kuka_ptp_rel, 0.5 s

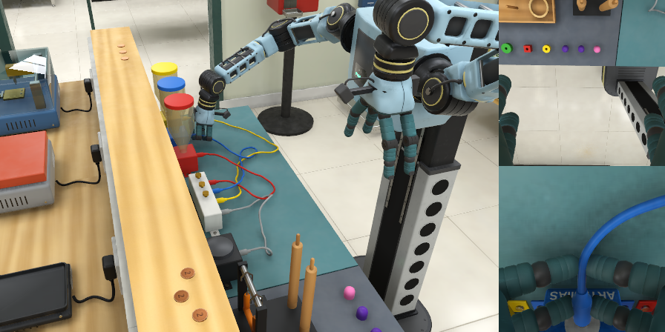R joints 36 65 -57 88 63 -57 -67, 500 -405 811, 27 -1 -96, 0 100 0, 1, tips 19 -8 108, 19 9 108, -19 12 107, -19 -12 108. L joints 12 131 3 99 -47 98 -81, 359 414 1257, 0 0 -100, 0 -100 0, 112, tips 19 66 131, 19 -66 131, -19 -66 131, -19 66 131. Torso joints 743. Base. Camera 779 988 1690, -26 -78 -57, -95 31 1

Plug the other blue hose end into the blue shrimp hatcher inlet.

R: PTP_REL {A1 2.29, A2 -3.05, A3 -0.02, A4 -4.15, A5 0.83, A6 -3.28, A7 -2.42}
R: GRIP(0.0)
L: PTP_REL {A1 -0.36, A2 0.07, A3 0.17, A4 -0.17, A5 0.04, A6 -0.07, A7 -0.02}
SET_base({forward -0.2, left 0.0, turn_left -0.05})
